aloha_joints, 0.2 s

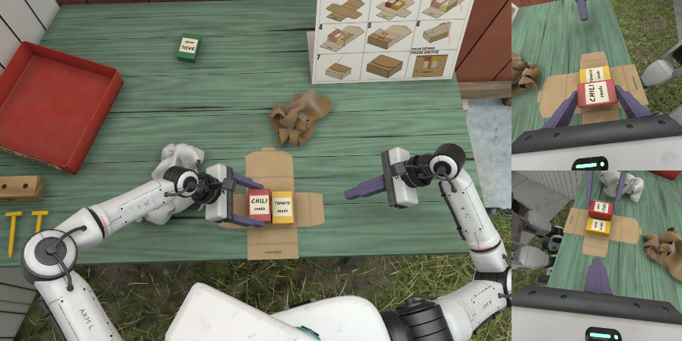R joints 3 55 14 117 -85 96 -50, 377 -284 95, 14 60 -79, 97 -23 0, 0. L joints 100 23 -120 93 -40 38 -65, 425 -56 52, -16 -63 -76, -97 24 1, 88. Torso joints 294. Base. Camera 121 32 1144, 34 -9 -94, -27 -96 0
[1.745, 0.397, -2.092, 1.631, -0.703, 0.656, -1.137, 0.69, 0.047, 0.964, 0.238, 2.043, -1.479, 1.672, -0.877, 0.00, 0.294, 0.000, 0.000, 0.000]

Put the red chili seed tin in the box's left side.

[1.704, 0.382, -2.100, 1.614, -0.722, 0.628, -1.147, 0.62, 0.047, 0.963, 0.238, 2.043, -1.479, 1.672, -0.877, 0.00, 0.294, 0.000, 0.000, 0.000]
